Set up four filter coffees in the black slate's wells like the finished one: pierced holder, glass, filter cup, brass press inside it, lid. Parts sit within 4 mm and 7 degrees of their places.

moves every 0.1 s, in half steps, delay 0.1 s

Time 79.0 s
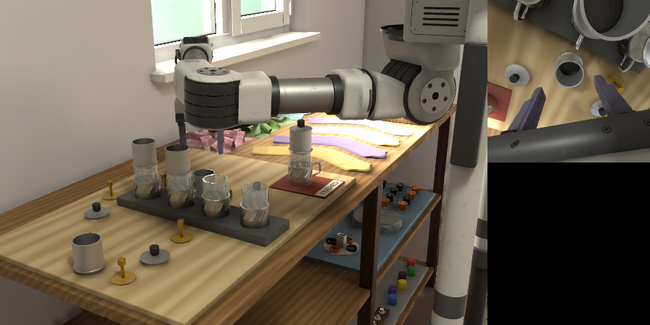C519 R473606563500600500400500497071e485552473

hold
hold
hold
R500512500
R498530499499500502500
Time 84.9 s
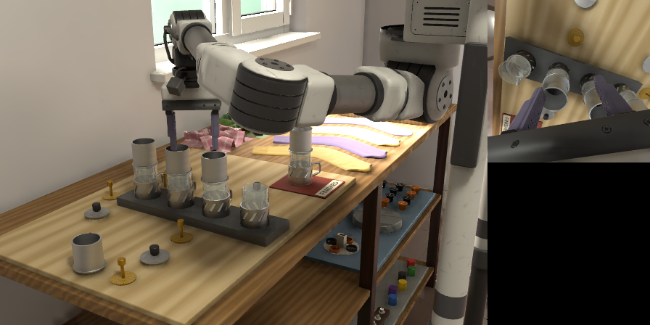C519 R469588518499600500400499504071e504543436

R390542415
R390548415
R392550415
R395550419
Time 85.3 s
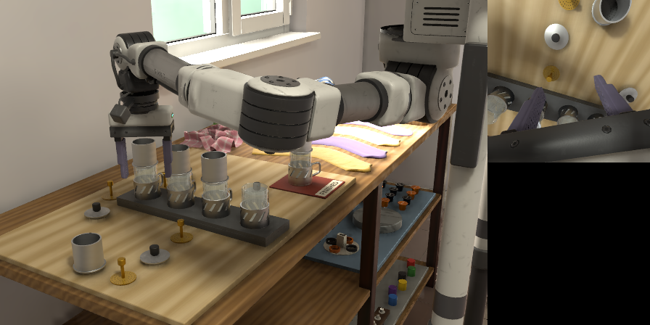C519 R447597500500600500400500503071e507548433

R399548423
R407544429
R430534447
R454522467500500504500
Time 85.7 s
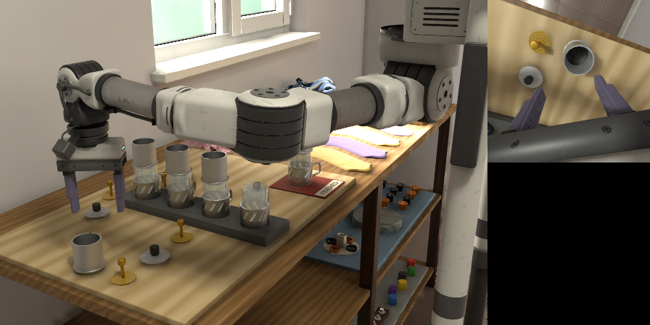C519 R428606484500600500400500503071e505552435

R478510485
hold
hold
hold
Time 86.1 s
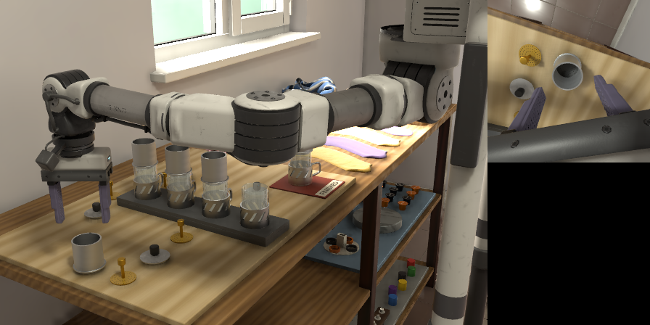C519 R424608481499600500400499504071e503554436

hold
hold
R499514497
R500530496498500499500
R502552496
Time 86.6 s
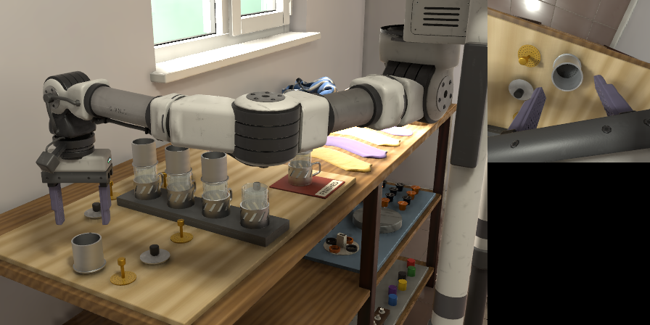C519 R424610481498600500400498504071e503554436

R503564499
R501560498e499536502
R500542500500500500477
R499522502
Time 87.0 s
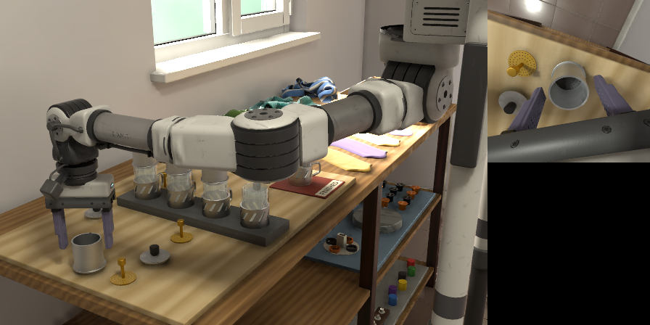C519 R424621481499600499400499504071e504560436

R500510500
hold
hold
hold
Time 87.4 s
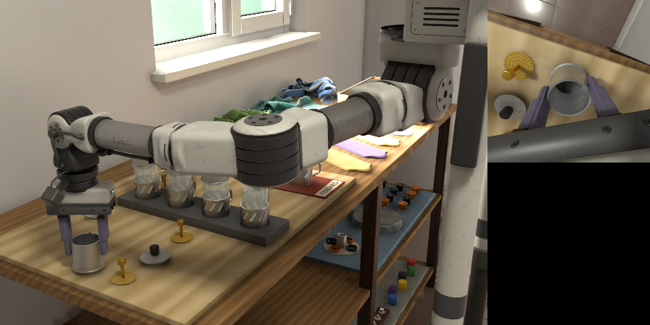C519 R424623481499600499400499504052e504562436

hold
R500500500500500500494
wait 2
R504482502
R512464503
R539448512
R571442523
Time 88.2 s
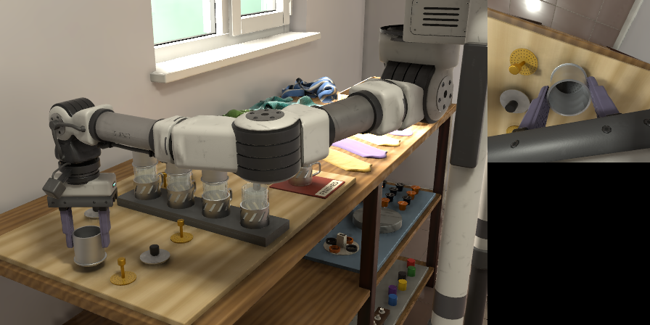C519 R426619481499600499400499503052e504560435

R600440532501500498500
R619446539
R627452540e544488459
R631458542
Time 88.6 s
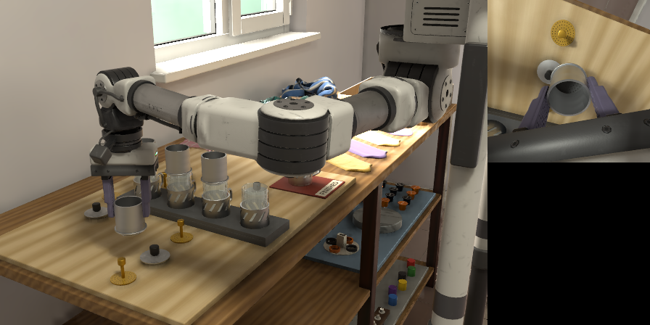C519 R446607489498600499400498504052e512555427

R631460542
R631462542499500497500
R631462542
R629464541
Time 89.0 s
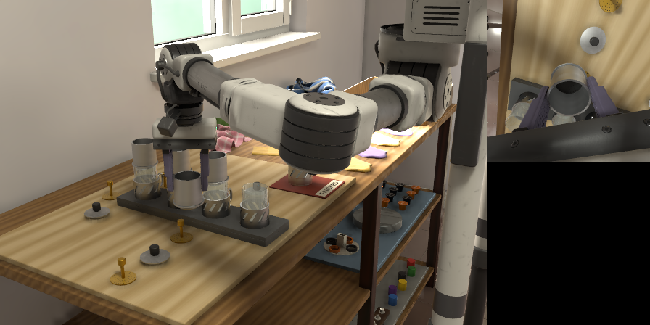C519 R473599497498600499400498503052e520552421

R622466538
R608470534
R583476526
R553484519
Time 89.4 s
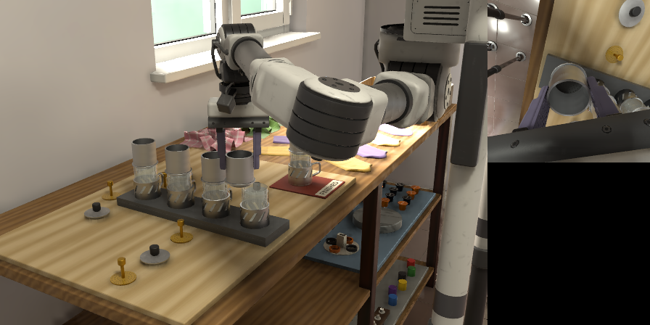C519 R496592505498600499400498503052e523547419

R526492510
hold
hold
hold
R500508518
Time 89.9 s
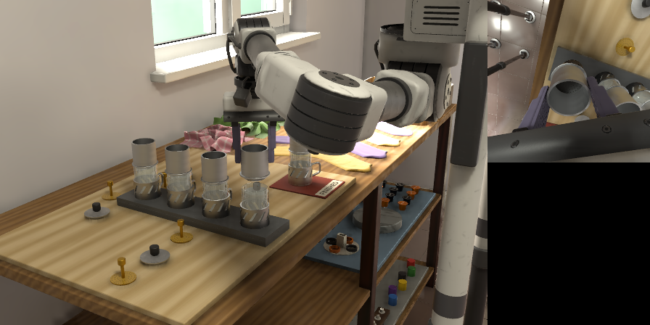C519 R501591507499600500400499503052e522545420

R501516536
R500528538
R500536529
R500536513
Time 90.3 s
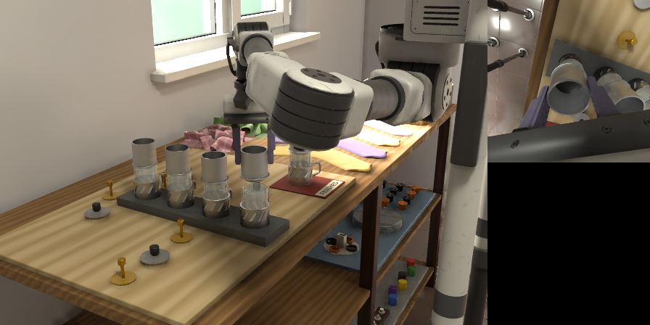C519 R501594513499600499400499504052e517545424

R500528504502500501512
R500516500
R500508500
hold
